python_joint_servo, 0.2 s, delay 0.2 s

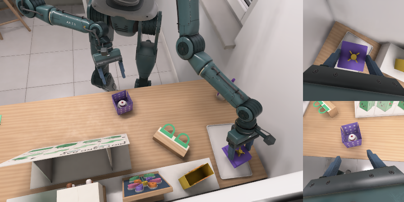R joints 16 26 -82 114 -12 -64 -128, 284 28 90, 51 37 -77, 60 -80 2, 79. L joints 32 13 49 58 -9 -63 167, 498 589 86, 37 26 -89, 59 -80 1, 75. Torso joints 465. Base. Camera 770 230 812, -49 -2 -87, -19 98 8
right.servo_j([0.277, 0.450, -1.433, 1.985, -0.201, -1.122, -2.230])
right.gripper.move(0.079)
left.servo_j([0.554, 0.231, 0.855, 1.011, -0.162, -1.091, 2.911])
left.gripper.move(0.075)
torso.move(0.465)
base.move(0.000, 0.000, 0.000)

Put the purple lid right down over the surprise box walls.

left.servo_j([0.436, 0.172, 0.855, 1.281, 0.035, -1.323, 2.602])
left.gripper.move(0.073)
